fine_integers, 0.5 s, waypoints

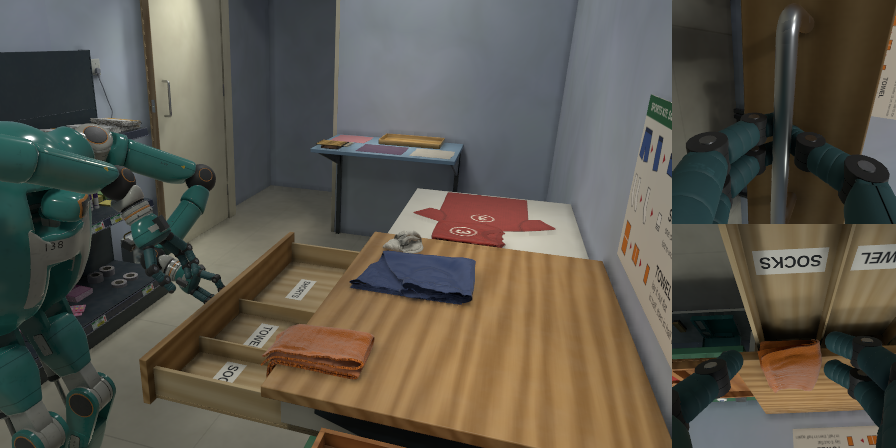R 540 -111 984, 56 0 -83, 0 100 0, 61, tips 0 -40 146, 12 38 147, -12 38 146. L 462 212 775, 94 1 -34, 34 -1 94, 0, tips 0 5 144, 12 -2 145, -12 -2 145. Base. Camera 1145 -1020 1476, -27 91 -33, 96 29 3
53978,-11078,98364,15,25431,55,6066,0,-3959,14568,1152,3834,14679,-1151,3798,14619,46239,21226,77548,14591,14635,10419,0,0,464,14392,1152,-209,14505,-1151,-207,14473,0,0,0

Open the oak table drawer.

53832,-11140,98424,18,25414,62,6087,0,-3898,14566,1152,3916,14659,-1151,3809,14612,43901,20781,77435,14684,14647,10293,0,0,-1528,13188,1151,1232,13702,-1152,1098,13715,19,-3,0
